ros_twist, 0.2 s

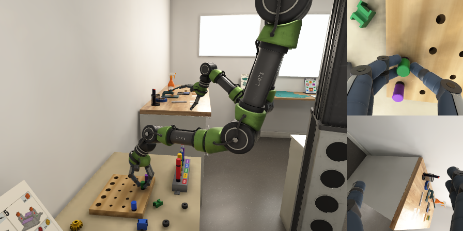R 569 -374 320, 80 -25 -55, 52 -16 84, 126, tips 0 -75 146, 12 74 147, -12 74 147. L 545 186 50, -6 -2 -100, 95 32 -6, 13, tips 0 16 145, 12 -15 147, -12 -14 147. Base. Camera 73 888 594, 40 -87 -28, -91 -42 0

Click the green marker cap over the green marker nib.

right_twist: {linear: {x: 0.000, y: 0.000, z: 0.000}, angular: {x: 0.00, y: 0.00, z: 0.00}}
right_gripper: {position: 0.126}
right_thumb: {thumb_x: 0.000, thumb_y: 0.000, thumb_z: 0.000}
right_index: {index_x: 0.000, index_y: 0.000, index_z: 0.000}
right_middle: {middle_x: 0.000, middle_y: 0.000, middle_z: 0.000}
left_twist: {linear: {x: -0.002, y: 0.000, z: -0.004}, angular: {x: 0.00, y: 0.00, z: 0.00}}
left_gripper: {position: 0.008}
left_thumb: {thumb_x: 0.000, thumb_y: -0.006, thumb_z: 0.000}
left_index: {index_x: 0.000, index_y: 0.009, index_z: 0.000}
left_middle: {middle_x: 0.000, middle_y: 0.010, middle_z: -0.005}
cmd_vel: {linear: {x: 0.000, y: 0.000}, angular: {z: 0.00}}
